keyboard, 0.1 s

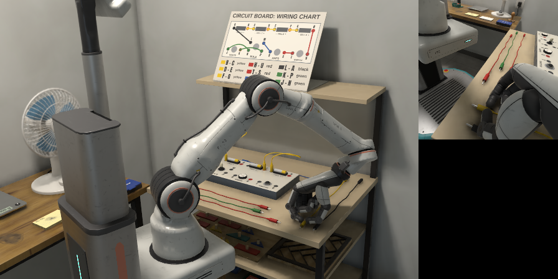R 272 769 1290, -22 90 -37, -84 2 53, 0, tips 27 53 153, 26 81 156, 9 61 93, -14 58 83, -30 58 75. Camera 1519, -2 34 94, 100 5 0

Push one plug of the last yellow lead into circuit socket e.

> r3 middle 0 1 -1 ring -1 0 -1
